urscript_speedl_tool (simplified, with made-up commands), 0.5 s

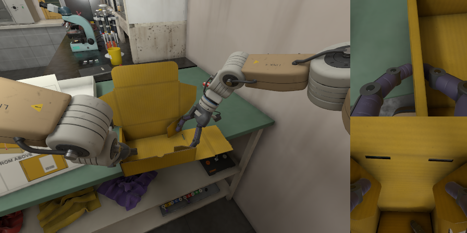R 28 425 410, -49 86 -14, 27 0 -96, 94, tips 0 -56 146, 0 55 147. L -179 421 329, -13 82 55, 97 1 22, 4, tips 0 20 144, 0 0 147. Base. Head -12 38. Camera 463, 0 62 79, 100 0 0

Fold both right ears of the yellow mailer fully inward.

right: speedl(in_tool([-0.026, -0.001, 0.017, -0.01, -0.03, 0.00]), a=5)
right: rq_move(59)
right: set_thumb([0.000, 0.000, 0.000])
right: set_index([0.000, 0.000, 0.000])
left: speedl(in_tool([0.000, 0.000, 0.000, 0.00, 0.00, 0.00]), a=5)
left: rq_move(255)
left: set_thumb([0.000, 0.014, 0.004])
left: set_index([0.000, -0.021, 0.015])
set_base([0.000, 0.000, 0.000])
set_head([0.00, 0.00])
